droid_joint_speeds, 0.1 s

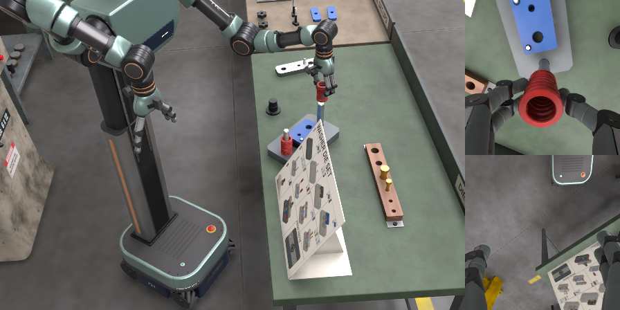R joints -7 146 124 -41 56 111, 398 -332 1360, 0 0 -100, 0 100 0, 126, tips 0 -75 146, 12 74 147, -12 74 147. L joints 39 12 74 11 -112 -31, 600 329 1128, 2 -1 -100, -89 45 -2, 33, tips 0 26 145, 12 -24 146, -12 -24 146. Torso joints 940. Base. Camera 1255 -1118 2358, -43 57 -70, 84 54 -7

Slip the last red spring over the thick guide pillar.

[0.00, 0.01, 0.00, 0.01, 0.00, 0.00, 0.00, 0.000, 0.000, 0.000, 0.000, 0.000, 0.000, 0.000, 0.000, 0.000, -0.03, 0.02, 0.01, 0.02, 0.02, 0.00, 0.86, 0.000, 0.000, 0.000, 0.000, 0.000, 0.000, 0.000, 0.000, 0.000, 0.000, 0.000, 0.000, 0.00]
